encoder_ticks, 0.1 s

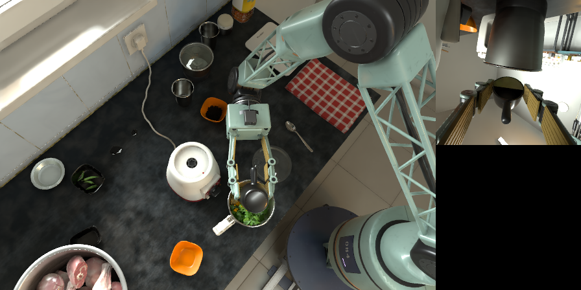R joints 45 46 113 47 106 -165, 526 -164 192, -1 100 3, -100 -1 0, 72. Torso joints 20. Base. Camera 654 7 966, -5 -36 -93, -100 3 4
2563,2572,3337,2580,3257,169,72,20,0,0,2048

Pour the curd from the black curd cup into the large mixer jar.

2563,2546,3341,2585,3272,185,65,20,0,0,2048
